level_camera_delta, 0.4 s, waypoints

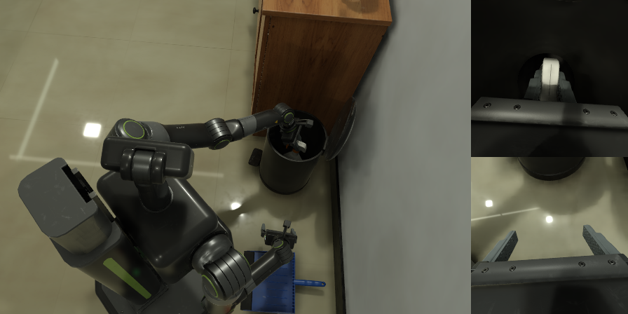R 236 1508 456, 6 76 64, 99 4 -15, 110. L 323 1378 781, 43 88 -17, -37 0 -93, 24. Camera 1649, 4 89 46, 100 -4 0

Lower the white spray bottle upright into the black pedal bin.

R500504500 L500502501500500499476
